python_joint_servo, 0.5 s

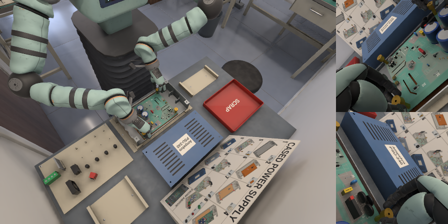R joints 26 48 -41 105 49 -66 53, 468 -209 48, 0 1 -100, 95 30 0, 12, tips 11 26 104, 18 51 106, 3 49 105. L joints 84 13 -111 109 66 -101 167, 333 -25 48, 0 -1 -100, -100 -6 0, 13, tips 13 -26 105, 18 -51 106, 3 -52 105. Torso joints 323. Base. Camera 699 -352 731, -31 37 -88, 65 75 8
right.servo_j([0.457, 0.836, -0.721, 1.832, 0.864, -1.159, 0.918])
right.gripper.move(0.012)
right.move_thumb(0.011, 0.026, 0.104)
right.move_index(0.018, 0.051, 0.106)
right.move_middle(0.003, 0.049, 0.105)
left.servo_j([1.460, 0.229, -1.935, 1.910, 1.156, -1.759, 2.907])
left.gripper.move(0.013)
left.move_thumb(0.013, -0.026, 0.105)
left.move_index(0.018, -0.051, 0.106)
left.move_middle(0.003, -0.052, 0.105)
torso.move(0.323)
base.move(0.000, 0.000, 0.000)

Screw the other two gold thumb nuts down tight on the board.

right.servo_j([0.714, 0.898, -0.881, 1.452, 1.970, -1.145, -0.713])
right.gripper.move(0.018)
right.move_thumb(0.011, 0.023, 0.104)
right.move_index(0.018, 0.055, 0.105)
right.move_middle(0.003, 0.054, 0.104)
left.servo_j([1.479, 0.305, -1.984, 1.971, 0.914, -1.533, 2.623])
left.gripper.move(0.000)
left.move_thumb(0.013, -0.032, 0.103)
left.move_index(0.017, -0.041, 0.104)
left.move_middle(0.003, -0.048, 0.104)
